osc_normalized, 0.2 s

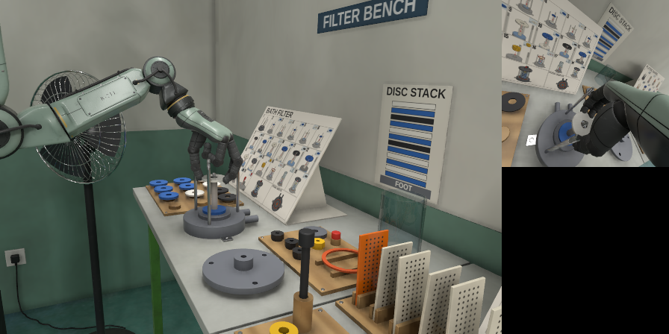R 454 216 124, 0 -1 -100, 100 -1 0, 49, tips 20 22 148, 31 89 150, 8 90 149, -13 51 67. Base. Camera 657 -651 353, -13 97 -23, 99 13 1

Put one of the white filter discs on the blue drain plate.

[0.000, -0.003, -0.213, 0.000, 0.000, 0.000, 0.42, 0.000, 0.000, 0.000, 0.000, 0.000, 0.000, 0.000, 0.000, 0.000, 0.000, 0.000, 0.000, 0.000, 0.000, 0.000]
